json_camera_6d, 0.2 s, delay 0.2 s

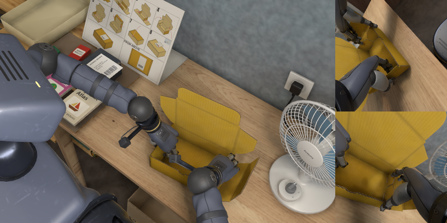R 147 196 1162, 5 52 86, 61 -69 38, 96, tips 14 -7 125, 21 100 126, 4 112 123, -12 99 121, -27 99 105. L -23 122 1259, -11 30 95, -82 -56 8, 17, tips 16 -38 122, 23 -70 124, 6 -69 123, -10 -41 61, -21 -39 55. Base. Camera 1116, 1 -60 -80
{"right": {"position": [0.147, 0.196, 1.162], "rotation": [-0.789, -0.505, 0.349, 0.612, -0.692, 0.383], "gripper": 0.096, "thumb": [0.014, -0.007, 0.125], "index": [0.021, 0.100, 0.126], "middle": [0.004, 0.112, 0.123], "ring": [-0.012, 0.099, 0.121], "little": [-0.027, 0.099, 0.105]}, "left": {"position": [-0.023, 0.122, 1.259], "rotation": [-0.559, 0.768, -0.313, -0.821, -0.565, 0.082], "gripper": 0.017, "thumb": [0.016, -0.038, 0.122], "index": [0.023, -0.070, 0.124], "middle": [0.006, -0.069, 0.123], "ring": [-0.010, -0.041, 0.061], "little": [-0.021, -0.039, 0.055]}, "base": [0.000, 0.000, 0.000]}

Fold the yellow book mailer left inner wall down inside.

{"right": {"position": [0.147, 0.204, 1.169], "rotation": [-0.788, -0.508, 0.348, 0.616, -0.667, 0.419], "gripper": 0.083, "thumb": [0.015, -0.003, 0.126], "index": [0.021, 0.101, 0.126], "middle": [0.004, 0.102, 0.126], "ring": [-0.012, 0.099, 0.121], "little": [-0.027, 0.100, 0.105]}, "left": {"position": [-0.022, 0.123, 1.260], "rotation": [-0.558, 0.767, -0.316, -0.822, -0.563, 0.085], "gripper": 0.001, "thumb": [0.019, -0.069, 0.107], "index": [0.022, -0.057, 0.121], "middle": [0.006, -0.057, 0.120], "ring": [-0.010, -0.042, 0.058], "little": [-0.021, -0.041, 0.053]}, "base": [0.000, 0.000, 0.000]}
